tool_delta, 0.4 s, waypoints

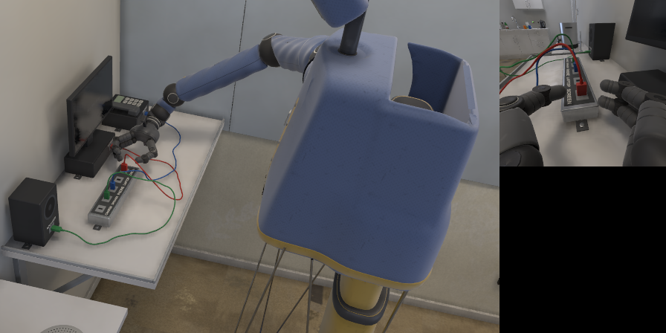R -282 1215 1719, -32 24 -92, -94 8 34, 53, tips 0 -39 163, 15 37 164, -15 37 164. Base. Camera 1289, 7 57 82, 99 -13 0

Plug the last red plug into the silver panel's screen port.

R507461391494443497500t500500500i500501500m500500500 B500500500
